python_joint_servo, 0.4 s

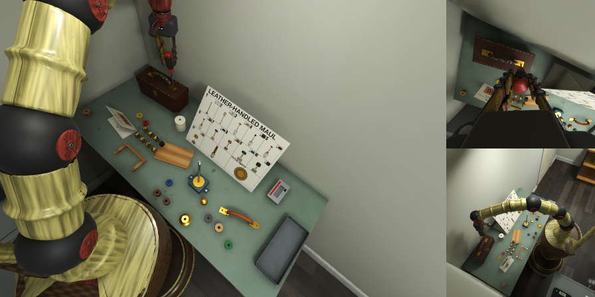R joints -3 34 17 62 -1 65 5, 765 39 296, 3 -1 -100, -3 -100 1, 31. Torso joints 238. Base. Camera 54 -276 886, 50 0 -87, 20 -97 12
arm.servo_j([-0.056, 0.596, 0.297, 1.081, -0.013, 1.137, 0.091])
arm.gripper.move(0.031)
torso.move(0.238)
base.move(0.000, 0.000, 0.000)

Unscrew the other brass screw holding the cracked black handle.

arm.servo_j([-0.053, 0.592, 0.300, 1.087, -0.011, 1.134, -0.865])
arm.gripper.move(0.022)
